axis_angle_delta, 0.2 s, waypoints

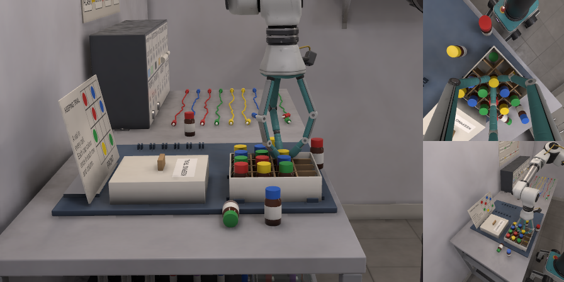R 395 170 77, -1 3 -100, -32 95 3, 20, tips 0 -15 199, 14 9 199, -15 8 199. Base. Camera 412 1347 403, 10 -96 -25, -100 -9 -2

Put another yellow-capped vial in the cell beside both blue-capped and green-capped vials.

position: 0.0 0.0 -0.1; rotation: 0.52 -0.84 0.17 0.1; gripper: 0.5; thumb: 0.0 0.7 -0.2; index: -0.8 -0.5 -0.3; middle: 0.9 -0.5 -0.3
